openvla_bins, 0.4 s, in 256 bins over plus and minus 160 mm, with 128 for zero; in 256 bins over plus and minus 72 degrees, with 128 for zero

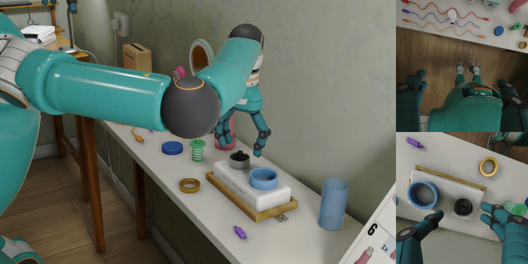R 97 28 1058, 0 90 43, -77 -28 58, 68, tips 0 -43 145, 12 42 146, -12 42 146. L -340 -319 1169, 0 91 42, 61 34 -72, 126, tips 0 75 145, 12 -74 147, -12 -74 147. Camera 572, 1 -91 -42

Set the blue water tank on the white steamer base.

168 119 85 128 125 127 136 128 128 128 128 128 128 128 128 128 128 128 128 128 128 128 255 128 128 128 128 128 128 128 128 128
